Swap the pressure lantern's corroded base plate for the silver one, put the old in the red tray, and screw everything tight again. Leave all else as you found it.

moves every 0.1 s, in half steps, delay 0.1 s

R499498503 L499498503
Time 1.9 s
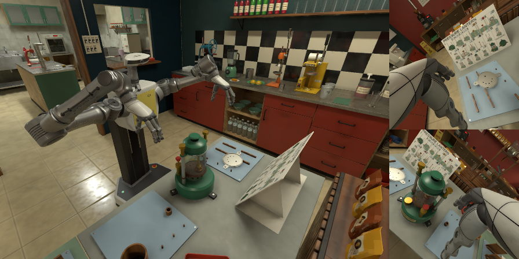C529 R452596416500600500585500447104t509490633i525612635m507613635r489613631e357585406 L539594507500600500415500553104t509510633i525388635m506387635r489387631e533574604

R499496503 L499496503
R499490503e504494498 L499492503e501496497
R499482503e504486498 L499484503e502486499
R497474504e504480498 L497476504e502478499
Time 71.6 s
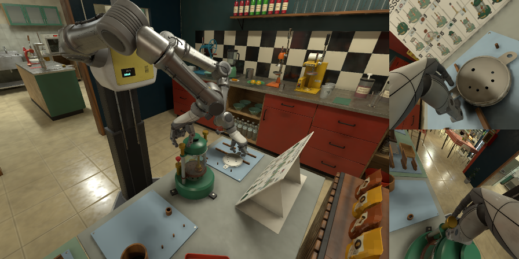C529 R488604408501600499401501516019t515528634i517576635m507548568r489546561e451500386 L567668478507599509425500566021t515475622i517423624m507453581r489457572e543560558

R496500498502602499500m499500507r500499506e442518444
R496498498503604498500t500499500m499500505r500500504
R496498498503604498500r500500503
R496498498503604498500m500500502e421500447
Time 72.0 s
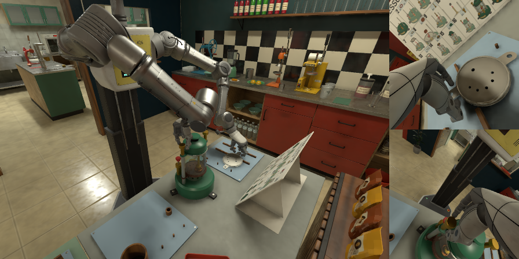C529 R488604407500600499442501582020t514526634i517576635m507547578r489544569e439503374 L567668478507599509425500566021t515475622i517423624m507453581r489457572e543560558

R496498498503604498500
R494498499500602497500
R494498499500602497500
R496498501502604496500
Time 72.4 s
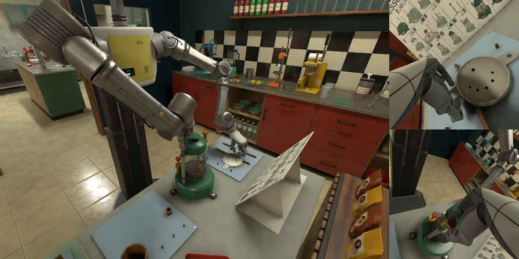C529 R488604407499600499517501599020t514525634i517576635m507547579r489543571e422501364 L567668478507599509425500566021t515475622i517423624m507453581r489457572e543560558

R496498501502604496500
R496498501500604497500
R496496501500602497500
R496498501500604497500
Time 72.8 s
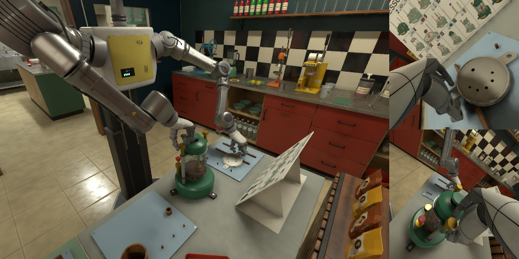C529 R488604407500600500582500557020t514525634i517576635m507547579r489543571e411496361 L567668478507599509425500566021t515475622i517423624m507453581r489457572e543560558

R497498502499604498500e518512504
R497498502499602498500e519546498
R493500500497602500500
R493500500496604501500
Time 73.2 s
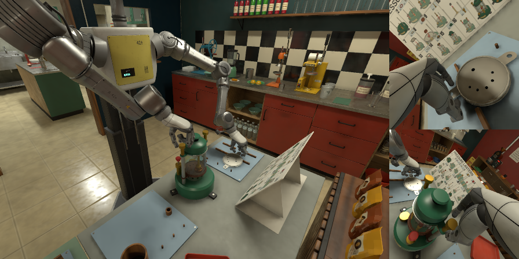C529 R488604407501600502598500482020t514525634i517576635m507547580r489543571e413499361 L567668478507599509425500566021t515475622i517423624m507453581r489457572e543560558

R495498504497604502500e585528535
R496498505498602501500
R496496505496592501500e573526539
R495496504496554501500
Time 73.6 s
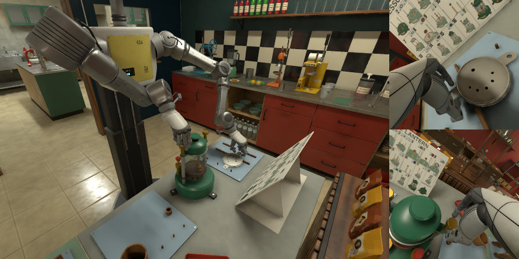C529 R487604407501600503556502417020t514525634i517576635m507547580r489543571e427506366 L567668478507599509425500566021t515475622i517423624m507453581r489457572e543560558

R497496502496518501500
hold
hold
hold
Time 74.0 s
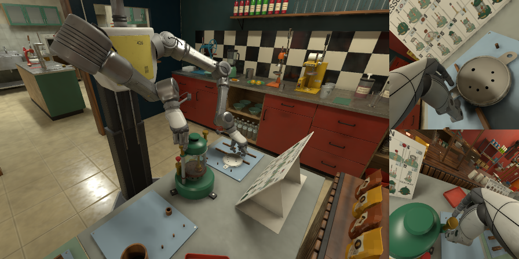C529 R487604407501600501534500406020t514525634i517576635m507547580r489543571e433508370 L567668478507599509425500566021t515475622i517423624m507453581r489457572e543560558

Ri499501500
Rt501504500i500497500
Rt501505500i500496500
hold
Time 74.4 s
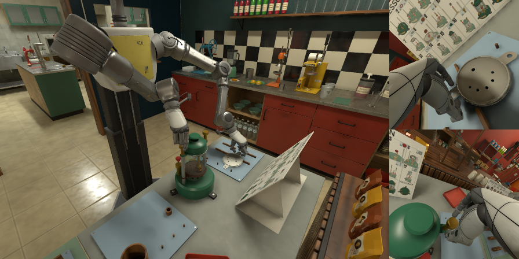C529 R487604407501600500534500406020t514526634i516576635m507547580r489543571e433508370 L567668478507599509425500566021t515475622i517423624m507453581r489457572e543560558

Rt501504500i500496500
Rt501504500i500496500
Rt500499500i500496500
Rt500504499i500496499
Rt501513496i501487496m500500498r500500498
Rt502522493i503480493m500500496r500500497
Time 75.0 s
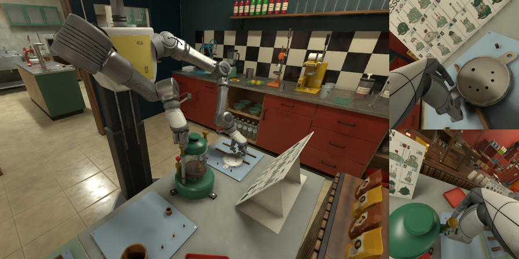C529 R487604407501600500535500406013t515530634i517571635m507547580r489543571e433508370 L567668478507599509425500566021t515475622i517423624m507453581r489457572e543560558

Rt502522493i503479493r500500497
R496498501500486500500t502522493m500500497r500500497
R497498500500464500500t502522493m500500497r500500497e476490486
R496498498500438500500t501515496i502486496m500500497r500500497e459478476
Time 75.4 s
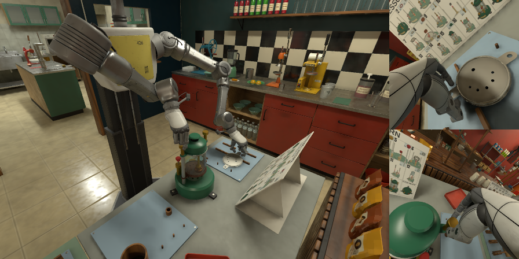C529 R487604407501600500542500409011t516532634i516570635m507547575r489544567e432508369 L567668478507599509425500566021t515475622i517423624m507453581r489457572e543560558

R496498498500412500500t501517495i502484495m500500497r500501497
R499498498502398499500t501520494i503482494m500500497r500501497e417478461
R498498497500394497500t502523492i504480493m500500497r500501497e416476466
R498498497500392497500t502523493m500500497r500501497
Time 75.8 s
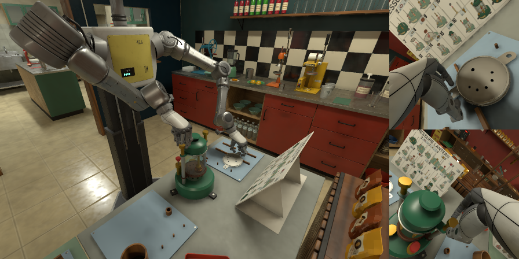C529 R487604407500600500589500455011t515531634i516569635m507547571r489545563e420503363 L567668478507599509425500566021t515475622i517423624m507453581r489457572e542560558

R499498498502392499500t502523493m500501498e445474484
R500498497502392499500t502522493i502481494m500501498r500501499
R502498499502394499500t502522493m500501499r500501499
R502498499502394499500t502523493m500501499
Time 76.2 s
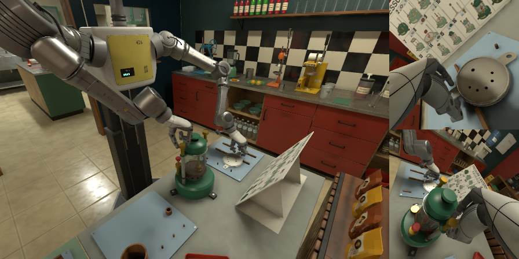C529 R487604407501600500594500534011t515531634i518569635m507548568r489546561e409497360 L567668478508599509425500566021t515475622i517423624m507453581r489457572e543560558

R502498499500392500500t502523493
R502498499500394500500t502523493
R503498500500394500500t502523492
R503498500500394500500t502523492
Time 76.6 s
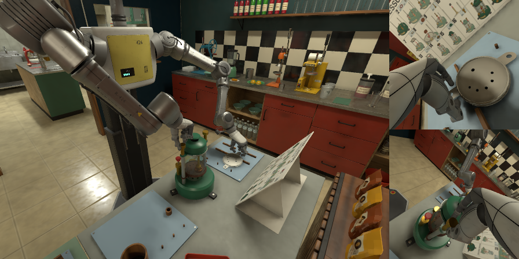C529 R487604407501600500541499591012t515531634i517569635m507549568r489546560e416496363 L567668478507599509425500566021t515475622i517423624m507453581r489457572e543560558

R504498502498392501500t502522492e582530538
R502498503498392501500t502522493
R502498503498394501500t502522493
R504498505497394502500t502522493
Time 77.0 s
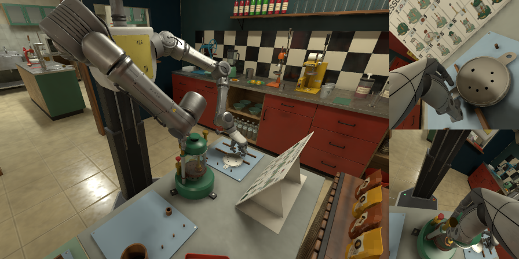C529 R487604407502600501461500592011t515532634i517569635m507549568r489546560e432500370 L567668478508599509425500566021t515475622i517423624m507453581r489457572e543560558

R502498506496394501500t502522493
R502498506497392500500t502522493
R502498506497392500500t502523493
R499498506497394500500t502522493i502480493
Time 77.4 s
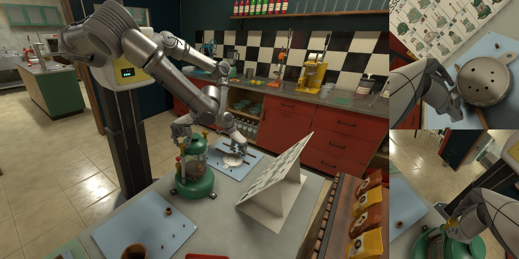C529 R487604407501600501407501536011t516532634i517570635m507549568r489546560e447500382 L567668478507599509425500566021t515475622i517423624m507453581r489457572e543560558

R498498507497394500500t502522493
R498498507497392500500t502522493e538468556
R498498507497392500500t502522493
R496498505497394500500t502522493
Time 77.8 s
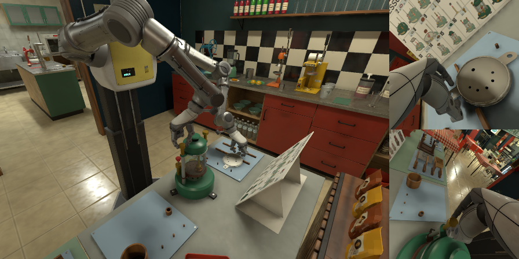C529 R487604407501600501410502457011t516532634i516570635m507549568r489546560e455494393 L567668478507599509425500566021t515475622i517423624m507453581r489457572e543560558

R495498504498394501500t502521493e513458540
R495498504498420501500t502521493
R494498505498464501500t502521493
R495498504500492500500t502521493
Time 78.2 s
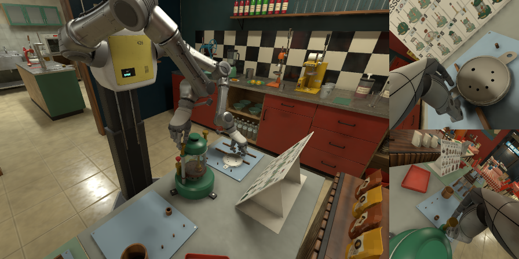C529 R488603407501600500454500411011t516533634i516570635m507549568r489546560e458485401 L567668478507599509425500566021t515475622i517423624m507453581r489457572e543560558

Rt502521493
Rt502521493
Rt501521493 Lt500496500i500504500
Rt501521493 Lt501495500i501505500
Rt501521493 Lt501495500i501505500
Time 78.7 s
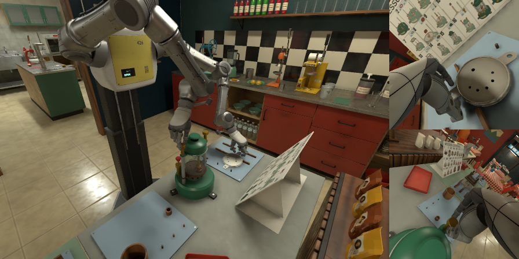C529 R488603407501600500455500411011t516532634i516570635m507549568r489546560e458484401 L567668478507599509425500566020t515475622i517424624m507453581r489457572e543560558

Rt501521493 Lt501495500i501505500
Rt501521493 Lt501495500i500505500
Rt501521493 Lt501495500i500505500
Rt501521493 Lt501495500i500505500
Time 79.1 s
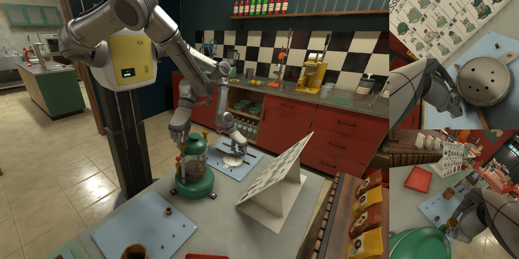C529 R488603407501600500455500411011t516532634i516570635m507549568r489546560e458484401 L567668478507599509425500566011t517468622i518430624m507453580r489457572e543560558

Rt501521493 Lt501495500i500501500
Rt501521493 Lt500498499i500503499m500500499
Rt501521493 Lt500496498i501505497m500500497r500500498
Rt501521493 Lt500496498i501506497m500500496r500500497
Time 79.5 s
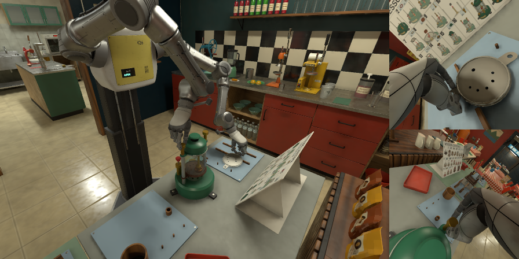C529 R488603407501600500455500411011t516532634i516570635m507549568r489546560e458484401 L567668478507599509425500566007t517465623i518432624m507453580r489457572e543560558

Rt501521493 Lt500495499i501506498r500500497
Rt500521493 Lm500500497r500500497
Rt500521493 Lm500500497r500500497
Rt500521493 Lm500500497
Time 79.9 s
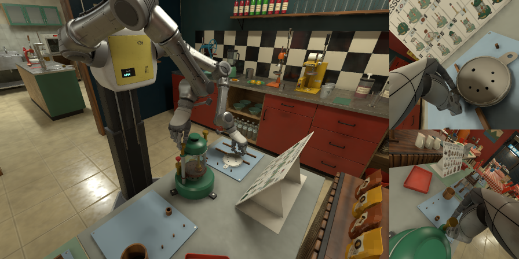C529 R488603407501600500455500411011t516532634i516570635m507549568r489546560e458484401 L567668478507599509425500566006t517465622i518433623m507453576r489457568e543560558

Rt500521493 Lr500499498
Rt500521493
Rt500521493
R496498501t500521493
Rt500521493
Rt500521493
Rt500521493
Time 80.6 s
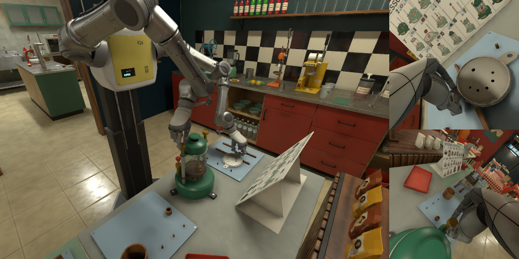C529 R488603407500600500455500411011t516532634i516570635m507549568r489546560e458484401 L567668478507599509425500566006t517465623i518433623m507453573r489456565e543560558

Rt500521493
R497498500t500521493i504479493
Rt500521493
Rt500521493
Rt499521493
R496498501500502500500t499514496i501486496 L497498500
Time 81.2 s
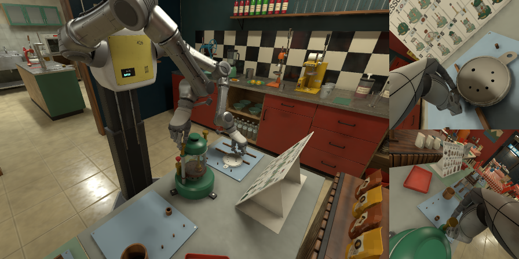C529 R488603407500600500455500411011t516532634i517570635m507549568r489546560e458485401 L567668478507599509425500566006t517465623i518433623m507453573r489456565e543560558

R496498501500510500500t500503499i500497499 L496492498502502496500
R494498502502524499500t500499500i500501500 L496488498505502494500
R494498502502544499500 L495486496508500494500t501494498m500499499r500499499
R494500502500564500500t500499500 L495484496508500494500t501492497i501506498m500499498r500499498
